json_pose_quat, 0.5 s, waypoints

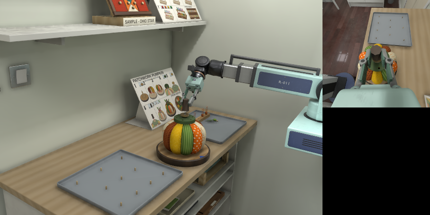R 564 305 249, -11 81 -57, 99 13 -1, 24. Base. Camera -81 1462 661, 53 -79 -32, -82 -56 2
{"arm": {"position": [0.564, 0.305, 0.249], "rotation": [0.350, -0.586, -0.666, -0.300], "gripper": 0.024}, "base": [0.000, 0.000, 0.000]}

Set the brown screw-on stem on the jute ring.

{"arm": {"position": [0.564, 0.307, 0.242], "rotation": [0.350, -0.586, -0.666, -0.301], "gripper": 0.000}}
